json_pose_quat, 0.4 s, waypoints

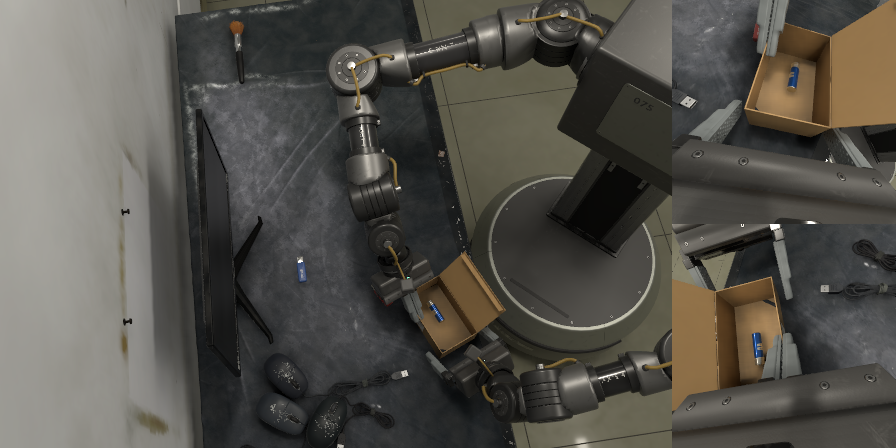R 572 -199 44, 25 59 -77, 92 -39 0, 0. L 569 -103 19, -29 -71 -64, -93 38 0, 108. Camera 959 -65 1445, -30 -25 -92, -60 80 -3
{"right": {"position": [0.572, -0.199, 0.044], "rotation": [0.188, -0.785, -0.517, -0.285], "gripper": 0.000}, "left": {"position": [0.569, -0.103, 0.019], "rotation": [0.351, 0.507, -0.751, 0.236], "gripper": 0.108}}

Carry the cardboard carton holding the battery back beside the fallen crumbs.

{"right": {"position": [0.572, -0.200, 0.045]}, "left": {"position": [0.572, -0.093, 0.028], "rotation": [0.350, 0.507, -0.751, 0.236], "gripper": 0.110}}
